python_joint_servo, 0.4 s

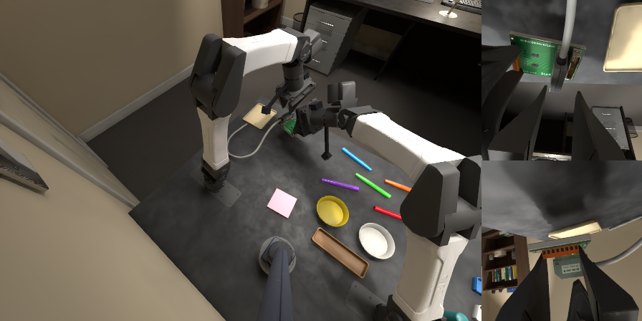R joints 50 39 72 21 71 -16, 402 177 84, 20 74 -64, -96 27 1, 40. L joints 7 7 95 56 86 -7, 409 249 133, 36 -12 -93, 26 96 -2, 36. Camera -107 44 631, 41 33 -85, 63 -77 0
right.servo_j([0.874, 0.686, 1.254, 0.373, 1.239, -0.276])
right.gripper.move(0.040)
left.servo_j([0.127, 0.115, 1.662, 0.981, 1.500, -0.123])
left.gripper.move(0.036)

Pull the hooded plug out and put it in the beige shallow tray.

right.gripper.move(0.035)
left.servo_j([0.133, 0.139, 1.752, 0.873, 1.489, -0.110])
